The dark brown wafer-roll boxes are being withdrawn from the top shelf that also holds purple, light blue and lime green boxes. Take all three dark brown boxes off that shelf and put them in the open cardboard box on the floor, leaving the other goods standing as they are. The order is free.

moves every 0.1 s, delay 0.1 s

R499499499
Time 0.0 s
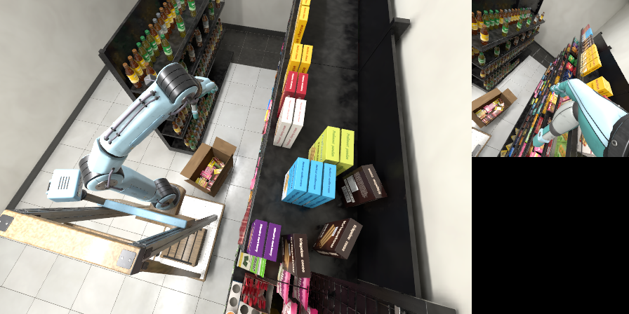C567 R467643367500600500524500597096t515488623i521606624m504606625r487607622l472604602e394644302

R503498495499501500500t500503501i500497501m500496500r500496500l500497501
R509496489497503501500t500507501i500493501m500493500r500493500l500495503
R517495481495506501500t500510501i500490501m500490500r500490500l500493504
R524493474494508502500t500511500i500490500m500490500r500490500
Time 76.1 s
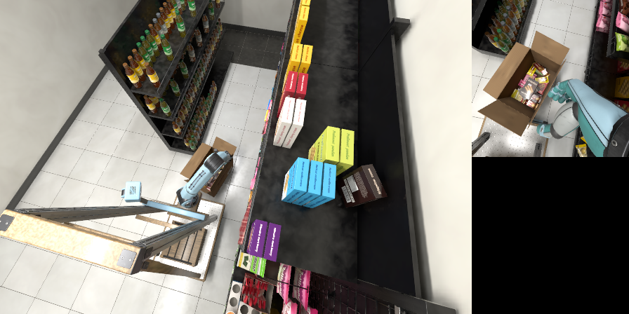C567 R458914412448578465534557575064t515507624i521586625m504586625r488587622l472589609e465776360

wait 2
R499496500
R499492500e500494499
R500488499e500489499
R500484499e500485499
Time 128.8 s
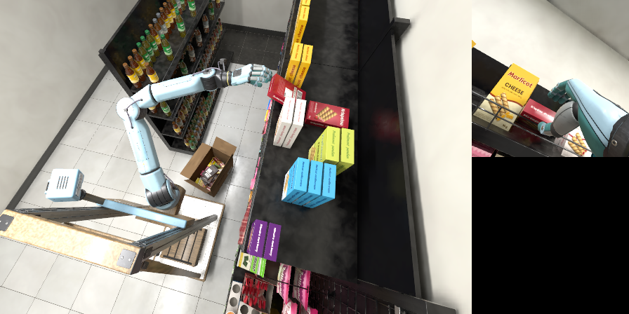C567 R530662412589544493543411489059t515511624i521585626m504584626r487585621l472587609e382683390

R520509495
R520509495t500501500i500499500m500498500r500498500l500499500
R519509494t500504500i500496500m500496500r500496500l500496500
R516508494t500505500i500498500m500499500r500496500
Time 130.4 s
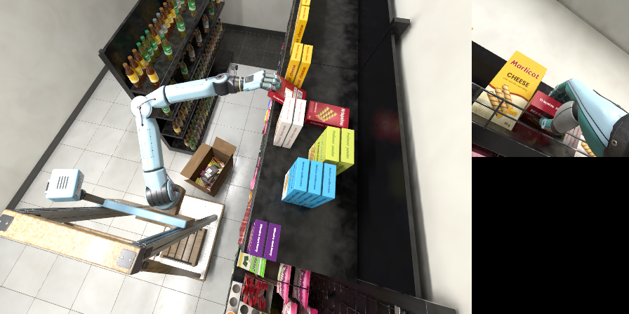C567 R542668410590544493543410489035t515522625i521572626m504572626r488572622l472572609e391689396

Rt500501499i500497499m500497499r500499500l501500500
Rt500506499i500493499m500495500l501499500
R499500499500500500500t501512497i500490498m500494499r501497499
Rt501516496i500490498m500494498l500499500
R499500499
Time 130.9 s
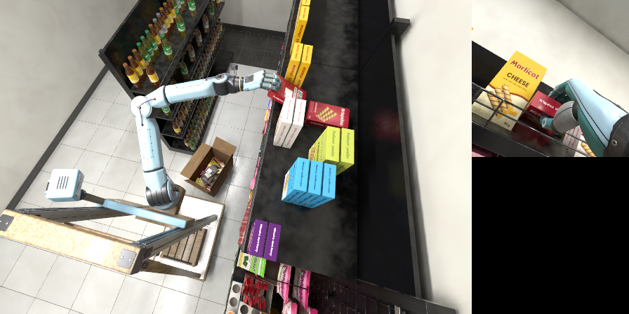C567 R542668410590544493543410489032t515524624i521570626m504571626r488571621l473570609e391689396

Ri500490498
Rm500494499
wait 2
R498492498
R497483496500501501500
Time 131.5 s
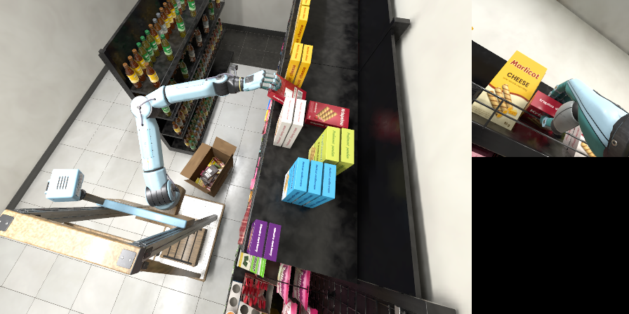C567 R542668410590544493543410490031t516524624i521570626m504571626r488571621l473571609e392689396

R496470493500502501500
R494461491500502501500e502461468
R492450489500502502500
R491443487500503503500
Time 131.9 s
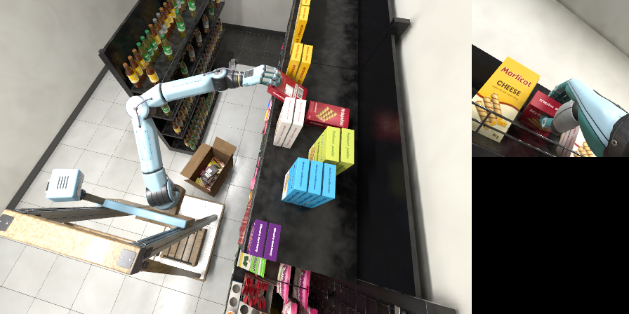C567 R541658408589545491544411489031t516524624i521570626m504570626r488570621l473570609e392680390

R490439486502503508500
R489442488505502513500
R487451489508500517500
R485462489510499520500
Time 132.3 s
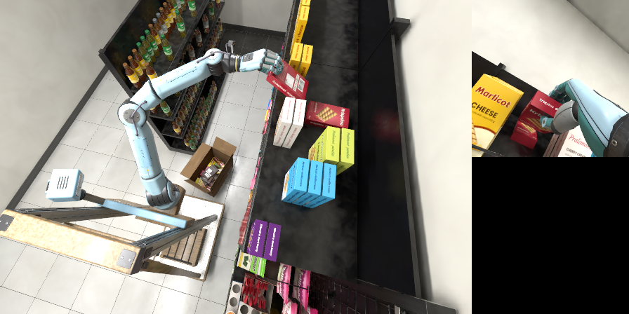C567 R537639404583555490553417484031t516524624i521570626m504570626r488570621l473570609e397662370

R483473491511497521500
R483479490511496521500
R482484489512494520500
R481486487512494520500t500515497m501494498r500499500l500499500
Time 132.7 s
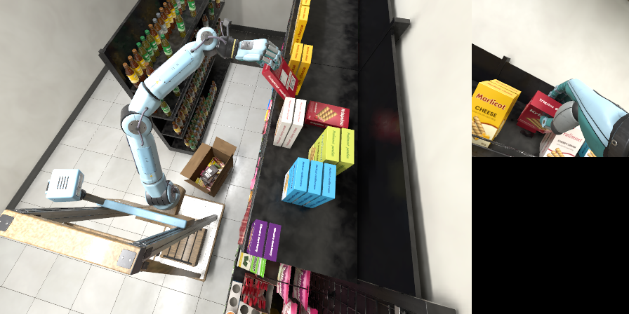C567 R531630402567574501572435476031t516524624i521570626m504570626r488570621l473570609e406653355

R480488482512494520500
R481489477510494520500
R483490465508494520500
R485491452506494521500
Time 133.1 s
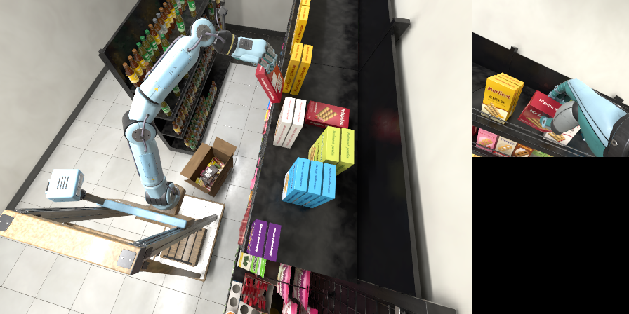C567 R524627396547587516587458475031t516523624i521570626m504570626r488570621l473570609e412650346

R489492440502496519500
R492493434499497517500
R495495432497498514500
R496496431496498512500
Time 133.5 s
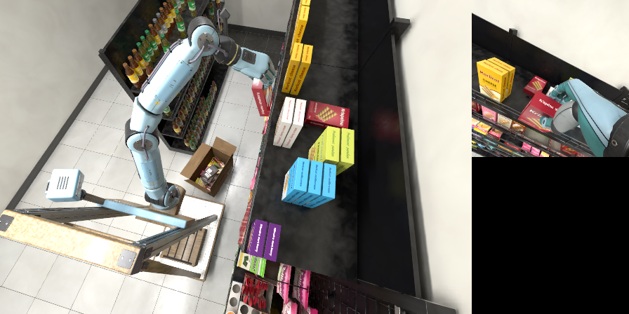C567 R520625376525595520595479478031t516523624i521569626m504570626r488570621l473570609e417648336

R497497430495499511500
R498498431495499510500
R500498431495500509500
R503500432496501507500
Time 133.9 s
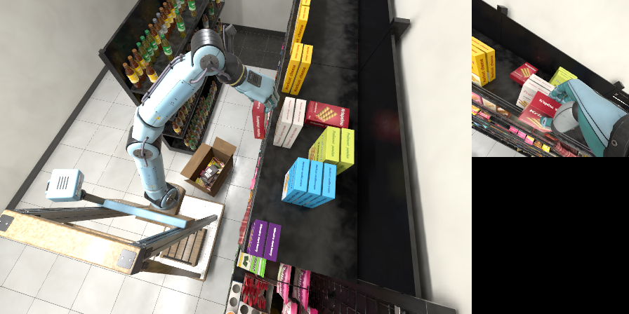C567 R519625352512598515598491481031t516523624i521569626m504570626r488570621l473570609e422647329

R511501434497502505500
R519503439
R525507449500503501500
R526512460501503501500
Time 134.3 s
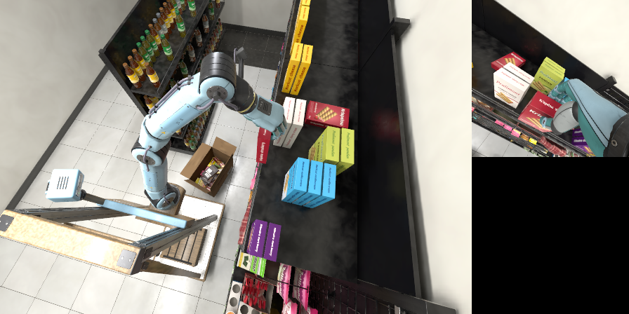C567 R523626329507599512598496479031t516523624i521569626m504570626r488570621l473570609e428647324

R522514471502503502500
R517514479501502503500
R509509488
R503504495
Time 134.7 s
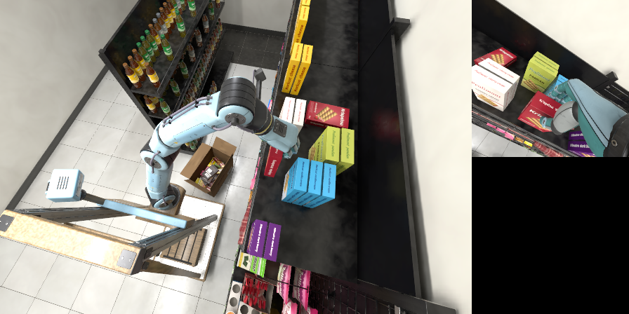C567 R531631319504599514597499476031t516523624i521569626m504570626r488570621l473570609e435649321

hold
hold
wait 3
R497498501
hold
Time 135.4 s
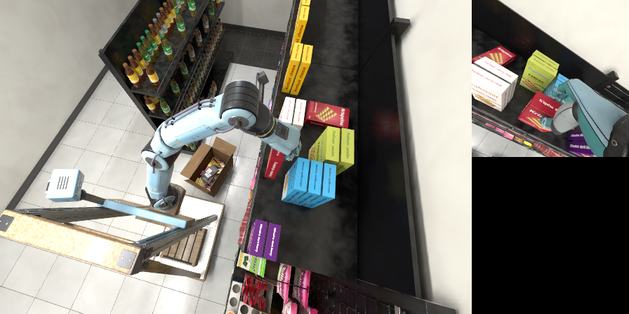C567 R532631319504599513597500476031t516523624i521569626m504570626r488570621l473570609e436649321

R497499501501500500500
hold
R498499499
hold
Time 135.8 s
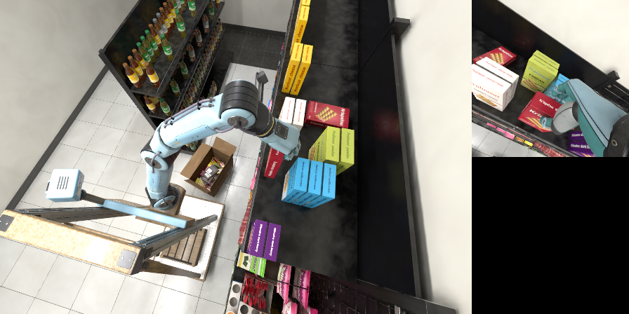C567 R531631319504599514597500476031t516523624i521569626m504570626r488570621l473570609e436649321

R498500499
R499505500
R498512500
R498520499
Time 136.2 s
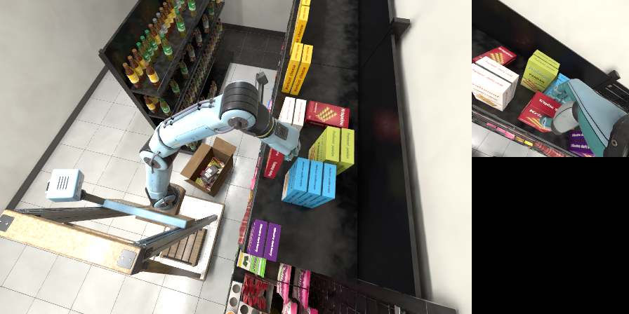C567 R532633319504599514597500476031t516523624i521569626m504570626r488570621l473570609e435649321

R498526499
R499528499499500500500t499516496m500494497l500499500
R499528499
R499525499
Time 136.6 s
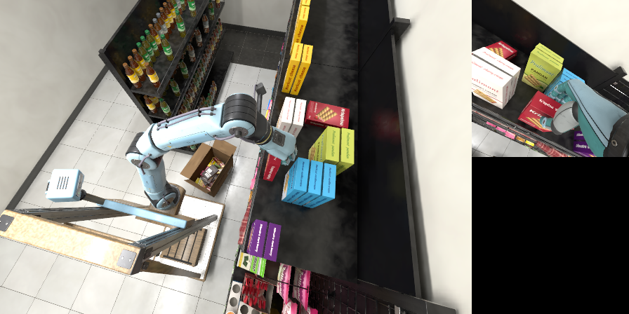C567 R532642319503599514597500476031t516523624i521569626m504570625r488570621l473569609e425646320

R499521500
R498516500
R498511500
R498506499
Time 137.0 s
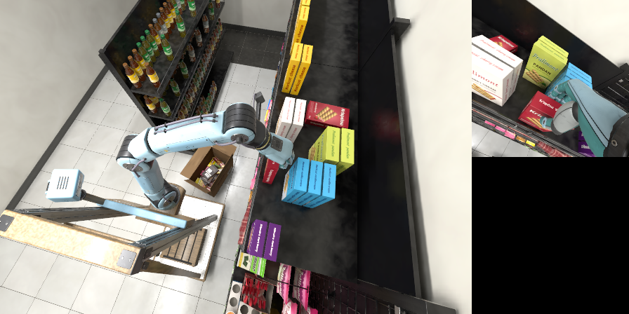C567 R532649319503599514597500476031t515523624i521569626m504570625r488570621l473569609e419644317

hold
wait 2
R499503499t500508498i499496499m500497499
Rt500499500i500499500m500499500r500499500
R499495499i500501500m500501500r500501500l500501500
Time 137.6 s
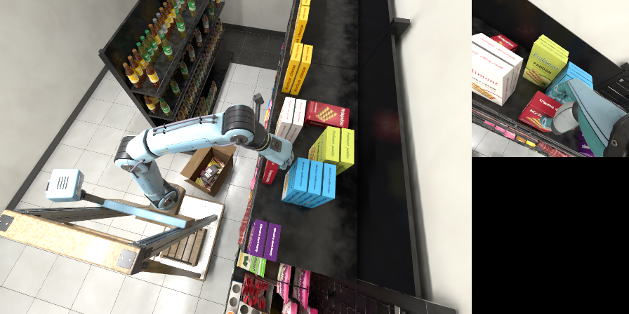C567 R532650319504599514597500476032t516523624i521570625m504570625r488570621l473569609e418644316

R499483499
R499468501499500499500t500501500i500501500m500502500r500502500l500502500
R500459506498500497500m500501500
R504459522495501493500t500497500i500504500m500503500r500504500l500504500
